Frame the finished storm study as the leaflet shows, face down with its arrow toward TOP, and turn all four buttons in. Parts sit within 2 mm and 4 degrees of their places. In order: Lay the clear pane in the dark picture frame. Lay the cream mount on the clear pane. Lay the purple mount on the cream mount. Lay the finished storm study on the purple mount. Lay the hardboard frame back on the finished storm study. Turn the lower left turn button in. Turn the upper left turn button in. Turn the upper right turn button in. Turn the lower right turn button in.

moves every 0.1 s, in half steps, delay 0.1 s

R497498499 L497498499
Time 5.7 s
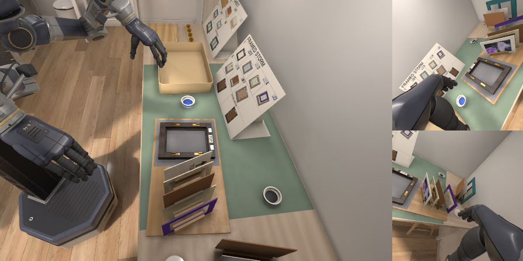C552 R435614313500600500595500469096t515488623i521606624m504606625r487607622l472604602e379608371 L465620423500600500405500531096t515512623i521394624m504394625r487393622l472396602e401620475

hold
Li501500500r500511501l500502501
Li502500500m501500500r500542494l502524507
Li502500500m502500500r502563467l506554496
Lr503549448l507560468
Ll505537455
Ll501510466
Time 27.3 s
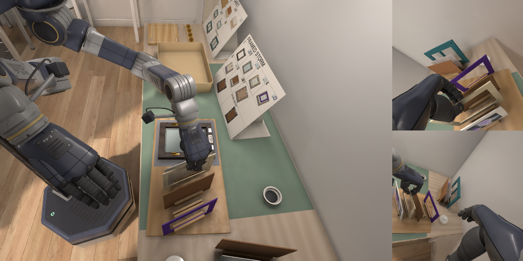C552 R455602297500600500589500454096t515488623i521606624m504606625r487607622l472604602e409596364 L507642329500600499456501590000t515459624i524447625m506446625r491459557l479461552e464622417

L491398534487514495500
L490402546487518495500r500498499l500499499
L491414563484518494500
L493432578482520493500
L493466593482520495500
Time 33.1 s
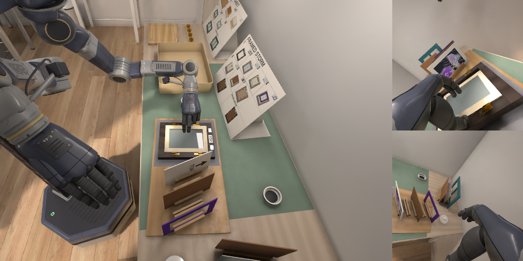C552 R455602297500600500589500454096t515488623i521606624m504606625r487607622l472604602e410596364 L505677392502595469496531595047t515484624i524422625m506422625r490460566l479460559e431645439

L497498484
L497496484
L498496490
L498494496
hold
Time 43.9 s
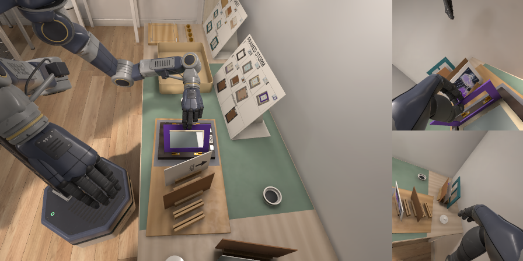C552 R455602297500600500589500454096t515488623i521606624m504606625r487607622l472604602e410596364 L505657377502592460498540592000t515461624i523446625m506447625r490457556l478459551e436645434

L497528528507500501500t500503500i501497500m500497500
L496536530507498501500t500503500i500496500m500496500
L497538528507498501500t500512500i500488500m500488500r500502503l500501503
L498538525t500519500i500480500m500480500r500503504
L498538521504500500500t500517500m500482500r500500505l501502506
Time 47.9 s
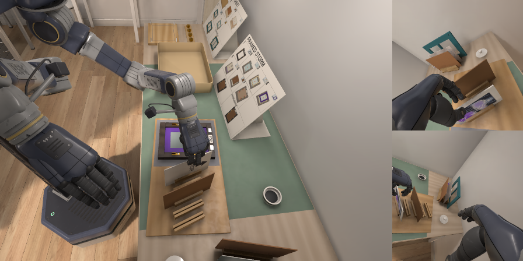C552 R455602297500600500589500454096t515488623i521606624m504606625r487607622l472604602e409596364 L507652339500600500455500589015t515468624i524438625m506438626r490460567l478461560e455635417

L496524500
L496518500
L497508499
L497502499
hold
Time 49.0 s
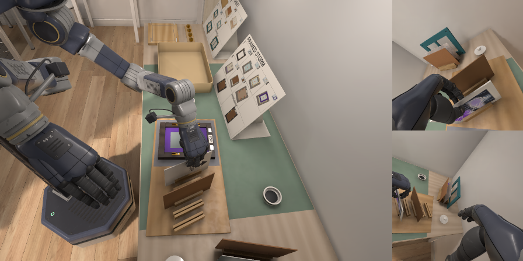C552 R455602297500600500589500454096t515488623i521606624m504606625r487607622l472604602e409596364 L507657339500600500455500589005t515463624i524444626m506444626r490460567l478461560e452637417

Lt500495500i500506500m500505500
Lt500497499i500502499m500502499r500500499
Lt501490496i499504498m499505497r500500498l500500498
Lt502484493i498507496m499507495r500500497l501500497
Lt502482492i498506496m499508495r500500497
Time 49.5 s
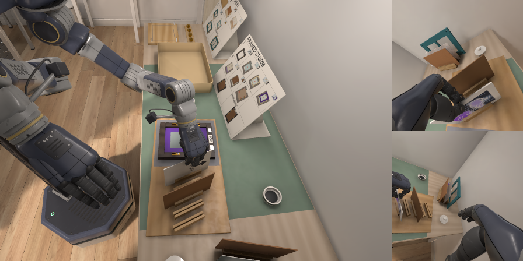C552 R455602297500600500589500454096t515488623i521606624m504606625r487607622l472604602e409596364 L507657339500600500455500589000t515461625i524448626m506447626r490460565l478461558e452637417

Lt502481493i498509496m500509496r500500497l501499497
Lt502482494r500500497
Lt502483494r500500497l500500498
Lr500500497l500500498
L497496499
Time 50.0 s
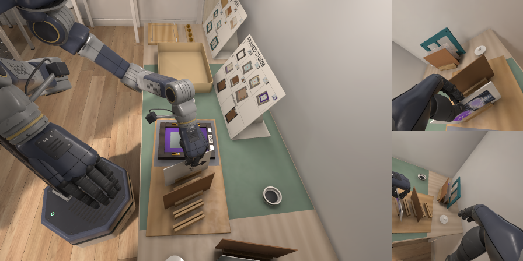C552 R455602297500600500589500454096t515488623i521606624m504606625r487607622l472604602e409596364 L507657339500600500455500589000t515460624i525448626m508448626r490460560l479460554e452637418

L497480499r500499497l500499498
L496462502
L496450511499502498500
L495448524497506497500t502482493r499499499l500499499
L493458549488514497500
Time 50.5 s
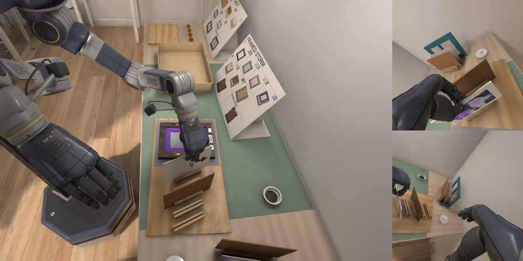C552 R455602297500600500589500454096t515488623i521606624m504606625r487607622l472604602e409596364 L507649340501600499456501590000t515460624i525448626m508448626r490459557l478459552e454635418

L491474569480522494500
L489486575476526491500m498510495r500499499e459528551
L490492572476526491500
L492498571476526491500
L494502570476526491500
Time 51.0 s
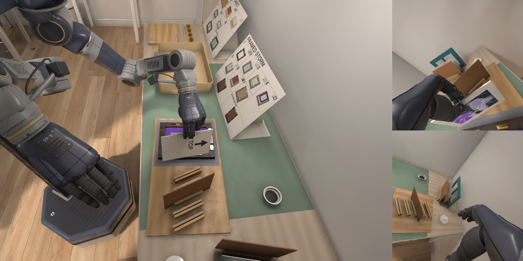C552 R455602297500600500589500454096t515488623i521606624m504606625r487607622l472604602e410596364 L505644359506597479477522595000t515460624i525448626m507448626r490458556l478458551e446640429

L497508573479524492500
L497514573480524494500
L499520557485518496500
L498524536494508496500
L498516516499502498500
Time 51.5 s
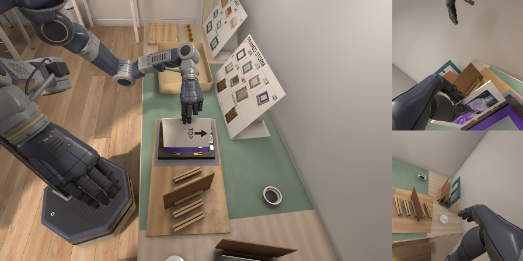C552 R455602297500600500589500454096t515488623i521606624m504606625r487607622l472604602e410596364 L505647376507591460498540591000t515460624i525448626m507448626r490458556l478458551e438644434

L497504503
hold
hold
L497504497501500497500
L497510493499498494500
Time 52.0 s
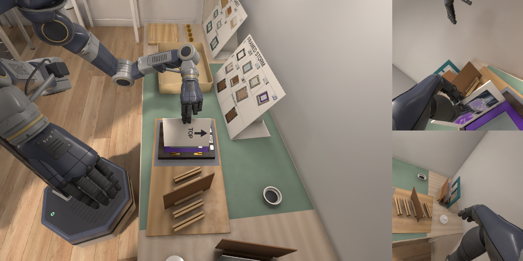C552 R455602297500600500589500454096t515488623i521606624m504606625r487607622l472604602e410596364 L505649377507591460498540591000t515460624i525448626m507448626r490458556l478458551e436645434

L497510493
L496508495501498497500
L497512497
L497518499
L496512500
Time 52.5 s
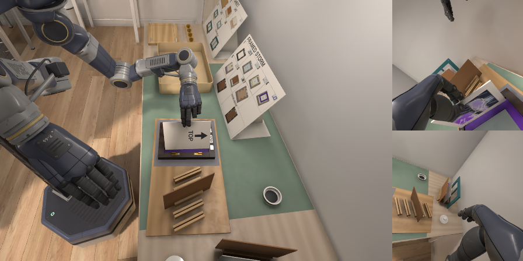C552 R455602297500600500589500454096t515488623i521606624m504606625r487607622l472604602e410596364 L505653376511591460498540592000t515460624i525448626m507448626r490458556l478458551e434647433

L494502501
L491498500
L488498499
L495502498499500503500
L503504497499500507500
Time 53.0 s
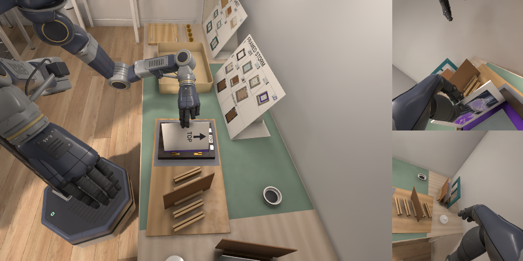C552 R455602297500600500589500454096t515488623i521606624m504606625r487607622l472604602e410596364 L503654376510591460498540591000t515460624i525448626m507448626r490458556l478458551e432648432

L508506492500500509500
L507508490501500508500
L503504492
hold
L497502497500500500500
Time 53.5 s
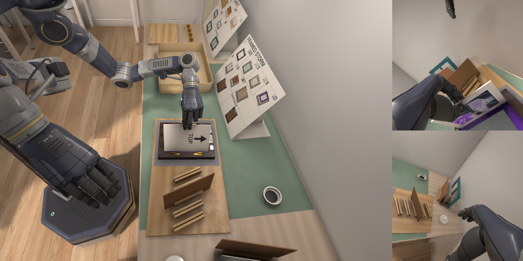C552 R455602297500600500589500454096t515488623i521606624m504606625r487607622l472604602e410596364 L505655375505592460496540591000t515460624i525448626m507448626r490458556l478458551e435646432

Lt504482494i497510496r500499500
L497502499t503487495i497507497m499507496
L499500503t501495499i499502499m499503499r500500499
L499502507503500501500t500501500i500499500m500499500r500501500
L497510519505500502500t500502500i501498500m500498500
L498518529t500503500i500497500m500497500
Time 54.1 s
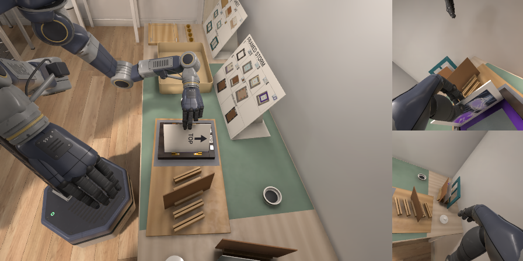C552 R455602297500600500589500454096t515488623i521606624m504606625r487607622l472604602e410596364 L505656376504592461496539592000t516462625i525446626m507446626r490458556l478458551e436646432

L498528536504502500500t500504500i500496500m500496500e495496513
L496536537507502501500t500511500i500488500m500488500r500500503l501502502e495496513
L497540534507500501500t500518499i500484499m500481499r500501504l501503503e493500510
L497542528505500502500t500519499i499482499m500481499r500501507l500502506
L496542517505502502500
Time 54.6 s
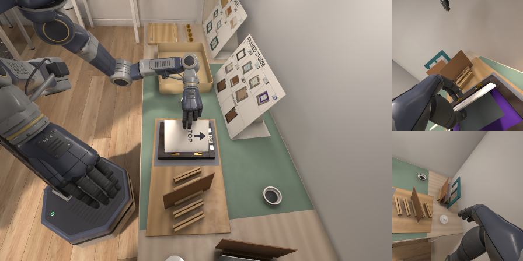C552 R455602297500600500589500454096t515488623i521606624m504606625r487607622l472604602e410596364 L505666386502594466496534594031t516477624i525432625m507430626r490459560l479461554e434646435

L497540508504502500500m499496500r500500504l500500503
L498534501504500500500m499499500l501500502
L498528501r500500502
L496518506l500500501
L495510513l500500501
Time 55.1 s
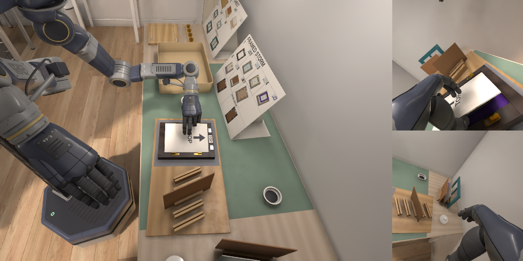C552 R455602297500600500589500454096t515488623i521606624m504606625r487607622l472604602e410596364 L505676388501595469496531595049t515487624i524423625m506422625r490459565l479461559e432647435

L495504519
L496498521
Lt500498500
hold
L497498499
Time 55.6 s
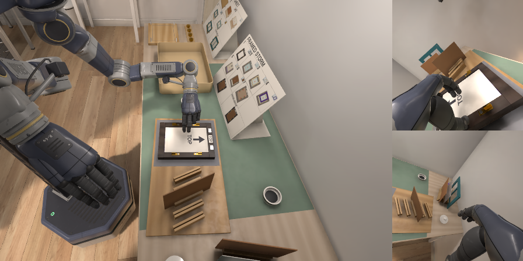C552 R455602297500600500589500454096t515488623i521606624m504606625r487607622l472604602e410596364 L504677392501595469496531595048t515485624i524423625m506422625r490459566l479461560e431647436

hold
L499496498t499496500i500503500m500504500
L499480492502500499500t499488500i500511500m500512500
L497462479503498501500i500511500m500512500
L497450449505494502500t500490500i500511500m500511500
L500444421510488502500t500496500i500504500m500505500
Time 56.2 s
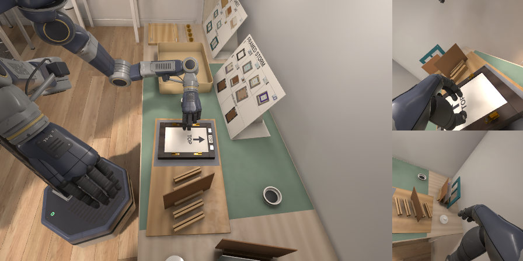C552 R455602297500600500589500454096t515488623i521606624m504606625r487607622l472604602e410596364 L505671389501595470495530595026t515474624i524433625m506434625r490459566l479461560e432647435

L500448406512484501500i500503500m500503500
L500452400512480501500t500497500e527490482
L501458397514480503500t501500500i499500500
L501462397515478504500t501494499i499503500m500504499r500500499l500500499
L499464393514478503500t500499500i500501500m500501500r500501500l501500500
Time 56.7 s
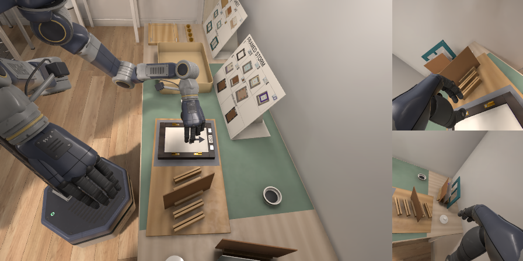C552 R455602297500600500589500454096t515488623i521606624m504606625r487607622l472604602e410596364 L506659363502599483478517596018t515470624i523437625m506438625r490459566l479461560e439644430

L501468393514478503500t500493498i500503499m500503498r500500499l500500499
L501470393514480503500t500501500i501499500m500498500r500500501l500500501
L501474393514482503500t500501501m500498501
L502478394512484501500
L500482400507486501500
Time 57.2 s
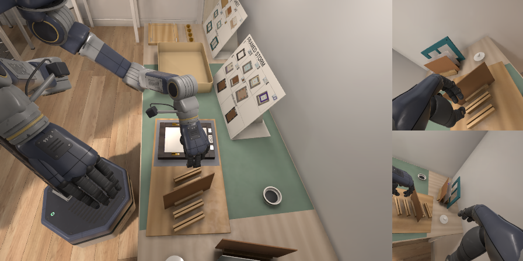C552 R455602297500600500589500454096t515488623i521606624m504606625r487607622l472604602e409596364 L507651333500600498460502592015t515468624i524438625m506438625r490460566l478461560e454635416

L498492420504492500500e527464447
L498500446
L500500474
hold
hold
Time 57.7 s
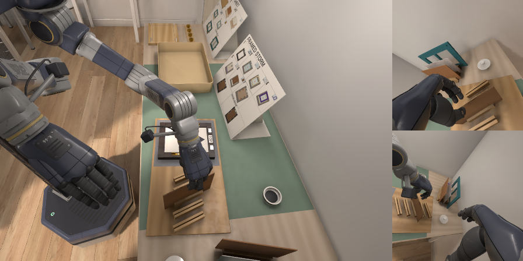C552 R455602297500600500589500454096t515488623i521606624m504606625r487607622l472604602e409596364 L508650317500600501456499590015t515468624i524438625m506438625r490460566l478461560e461627403

hold
hold
hold
L498508501
L498516501
L498522501
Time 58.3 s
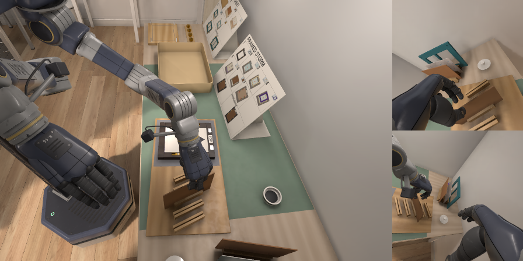C552 R455602297500600500589500454096t515488623i521606624m504606625r487607622l472604602e409596364 L508650318500600500456500590015t515468624i524438625m506438625r490460566l478461560e461627403

L498526501
L497524499
L497518499
L496508500
hold
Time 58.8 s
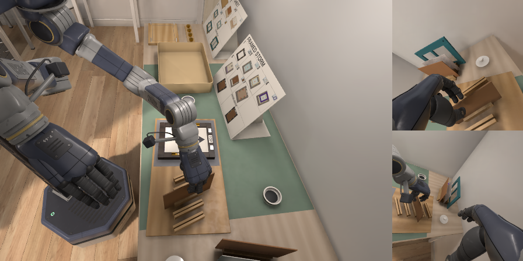C552 R455602297500600500589500454096t515488623i521606624m504606625r487607622l472604602e409596364 L508657318500600501456499590015t515468624i524438625m506438625r490460566l478461560e459630404

hold
Lt500495500i500503500m500505500
Li500504500
Lt500495500i500504500m500506500
Lt500495500i500504500m500506500
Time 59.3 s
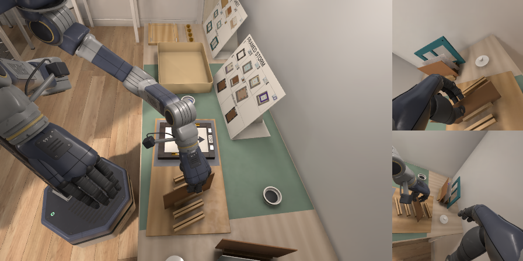C552 R455602297500600500589500454096t515488623i521606624m504606625r487607622l472604602e409596364 L508657318500600501456499590007t515464624i524441625m506442626r490460566l478461560e459630404

Lt500495500i500504500m500506500
Lt500495500i500505500
Lt500500499i500505500m500500499
Lt500496499i499502500m500503498
Lt501490497i499502499m500506497r500500499l500500499
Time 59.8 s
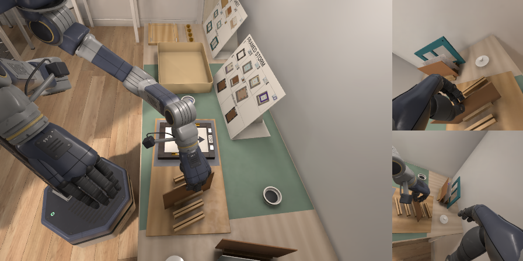C552 R455602297500600500589500454096t515488623i521606624m504606625r487607622l472604602e409596364 L508657318500600501456500590001t515462625i524446626m506446626r490460566l478461560e459630404

Lt501483494i498504497m499509496r500500497l501500497
L498500501t502480492i498507496m499510495
Li498507497r500500497l501499497
Lt502482493r500500497l501499497
Lr500500497
L497496499r500500497l500500498
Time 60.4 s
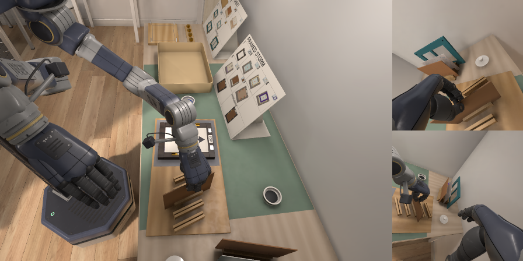C552 R455602297500600500589500454096t515488623i521606624m504606625r487607622l472604602e409596364 L508657318500600500456500590000t515459624i523446625m507447626r490460562l479460556e458630404

L497482499
L498464501r500500497l500500498
L498452510
L495450524497500499500
L491460554492508497500r499499498l500499499
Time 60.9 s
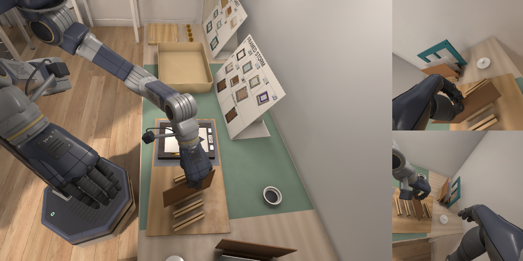C552 R455602297500600500589500454096t515488623i521606624m504606625r487607622l472604602e409596364 L508651319500600500456500590000t515459624i523446625m507447626r491460558l479460553e460628404

L489472584487516495500
L491484598482520493500
L490490601477524493500t501482493r500498499l500499499e455540572
L491494598477526493500
L492498595479526492500
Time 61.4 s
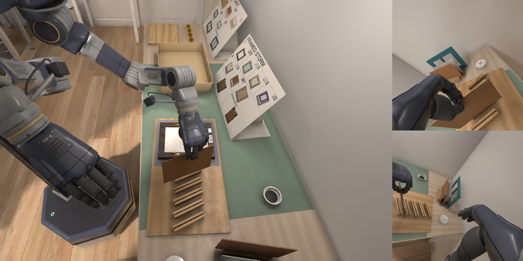C552 R455602297500600500589500454096t515488623i521606624m504606625r487607622l472604602e409596364 L506644340505599485469515594000t515459624i523446625m507447626r490458556l478459551e452637420

L493504595479524492500
L494506596477524493500
L495510598479524492500
L497514593484520494500
L497520567490512498500
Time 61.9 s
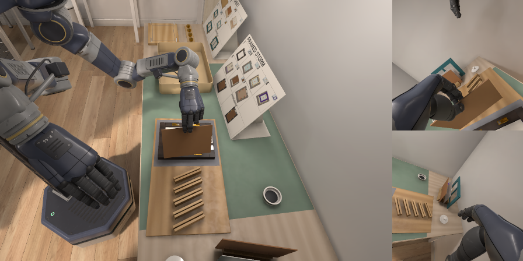C552 R455602297500600500589500454096t515488623i521606624m504606625r487607622l472604602e410596364 L505645366508593464493537593000t515459624i523446625m507447626r490457556l478458551e440644431

L497522538
L498514516
hold
hold
L496498500
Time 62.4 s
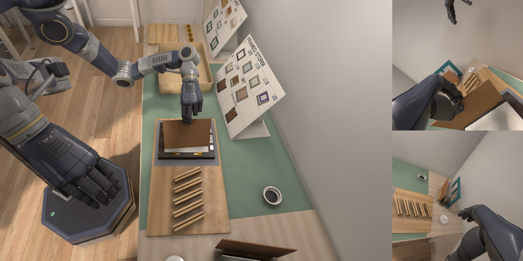C552 R455602297500600500589500454096t515488623i521606624m504606625r487607622l472604602e410596364 L505649376507591459498541591000t515459624i523446625m507447626r490457556l478458551e437645433

hold
L496506500500506496500
L497512499499510494500
L497510499499508494500
L496506500500506496500
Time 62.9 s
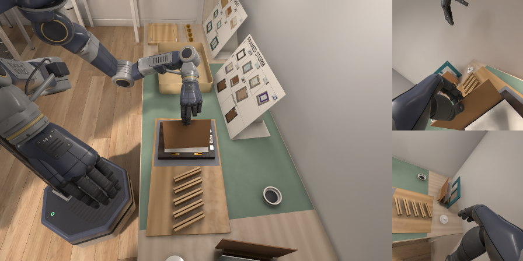C552 R455602297500600500589500454096t515488623i521606624m504606625r487607622l472604602e410596364 L504651376507591459503541591000t515459624i523446625m507447626r490457556l478458551e437645433

L496510500
L497516499
L496512500
L494502501
L491498500
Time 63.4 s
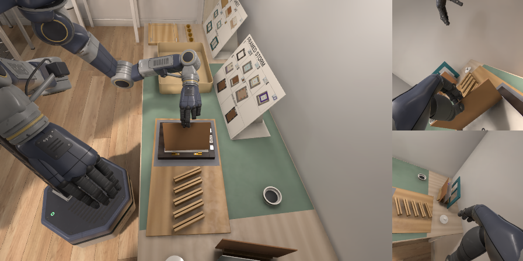C552 R455602297500600500589500454096t515488623i521606624m504606625r487607622l472604602e410596364 L504654376508591459506541591000t515459624i523446625m507447626r490457556l478458551e436646432

L488498499
L495500498500500504500
L502504495501500508500e512492508
L507506490500500509500
L507506490500500509500
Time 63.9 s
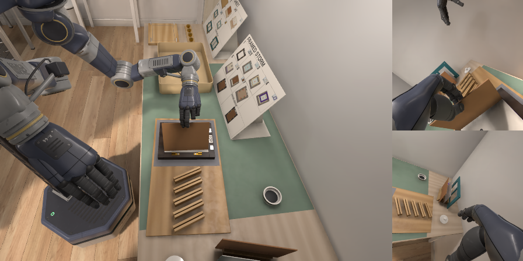C552 R455602297500600500589500454096t515488623i521606624m504606625r487607622l472604602e410596364 L503654376505591459505541591000t515459624i523446625m507447626r490457556l478458551e436646433

L504502494
L498500496
Lt500483493m499510496
hold
hold
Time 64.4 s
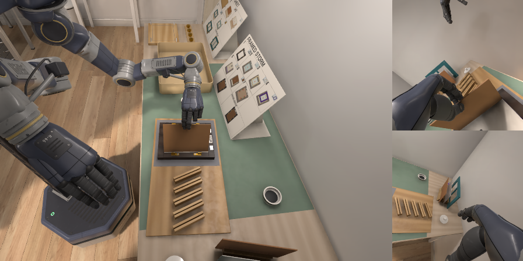C552 R455602297500600500589500454096t515488623i521606624m504606625r487607622l472604602e410596364 L505655375501591459503541591000t515459624i523446625m507447626r490457556l478458551e438644433

hold
L498500501t500491497i500504499m499505498
L498502505503498501500t500499500i500500501m500501500
L498512516505498502500t500501500i500499500m500499500
L498522525505498502500t500502499i500497499m500497499
L497530532504496500500t500503499i500496499m500496499
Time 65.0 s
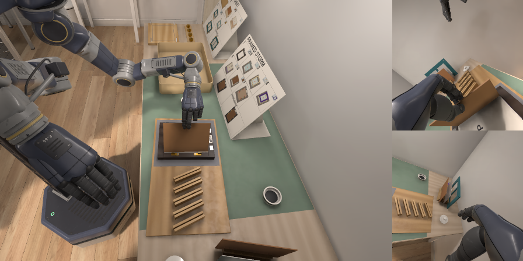C552 R455602297500600500589500454096t515488623i521606624m504606625r487607622l472604602e410596364 L505657378501592461502539592001t515462625i523445626m507446627r490457556l478458551e438644433

L496536535506496499500t500507500i500492500m500490499r500501502l500501501
L496542530507496501500t500515500i500485500m500484499r500503503l501503503
L498542525507496501500t500520500i500480500m500480500r500502506l501502505
L497540519507496501500t500515500i500487500m499486500r500501504
L499538512l500500502
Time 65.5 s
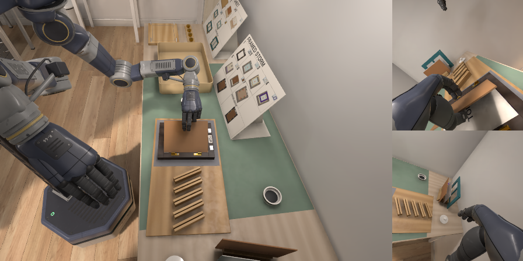C552 R455602297500600500589500454096t515488623i521606624m504606625r487607622l472604602e410596364 L505668386501594466498534594039t515480624i523425625m507425625r490460561l479461555e434646434

L499534507504498500500m500499500r500500502l500500503
L497528503
L497518508r500500502l500500503
L495510513r500500502
L495504519r500500502
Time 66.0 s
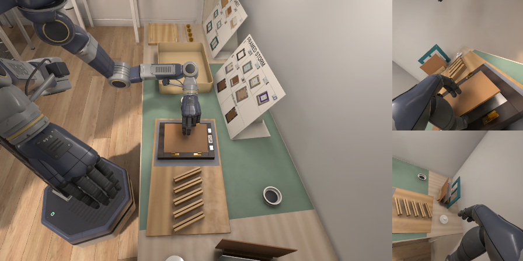C552 R455602297500600500589500454096t515488623i521606624m504606625r487607622l472604602e410596364 L504677389501595469496531595047t515485624i523423625m507422625r490460564l478461559e432648434

L495500519r500500502
L499496512
hold
L497498499
hold
L496496500
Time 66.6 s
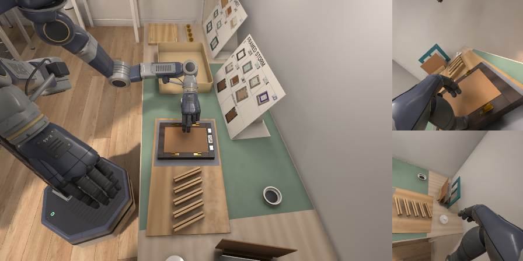C552 R455602297500600500589500454096t515488623i521606624m504606625r487607622l472604602e410596364 L504677392501595469496531595047t515485624i523423625m507422625r490460566l478461559e431648435

L492486501
L486478502
L469480503
L452490506e462516499
L444498507e455518496
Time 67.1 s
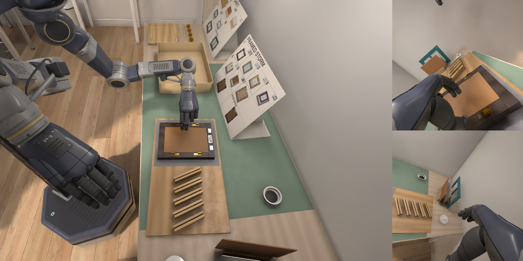C552 R455602297500600500589500454096t515488623i521606624m504606625r487607622l472604602e410596364 L501674393502595469496531595047t515485624i523423625m507422625r490460566l478461559e429649434

L446502506501500502500
L465510505
L487518499
L494514487
L496506476
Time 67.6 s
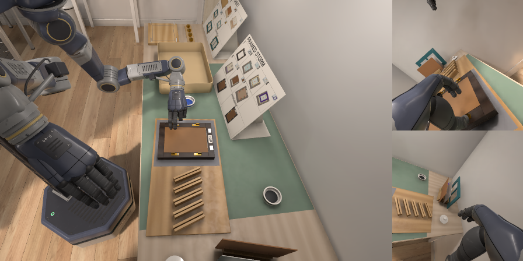C552 R455602297500600500589500454096t515488623i521606624m504606625r487607622l472604602e410596364 L490676394501595469496531595047t515485624i523423625m507422625r490460566l478461559e419653432

L502500469
L507498466t500499500
L513498475
L515496485
L513486494t499498500
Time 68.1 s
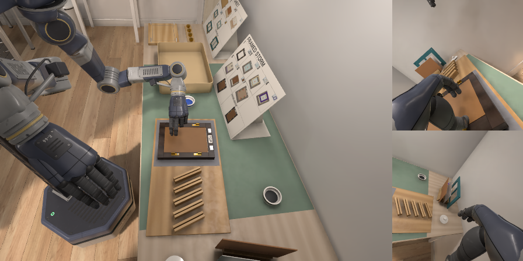C552 R455602297500600500589500454096t515488623i521606624m504606625r487607622l472604602e410596364 L492677387501595469496531595048t516485625i523423625m507422625r490460566l478461559e421653431

L511478504
L523482512
L542492516
L567496523t500501500
L583498529
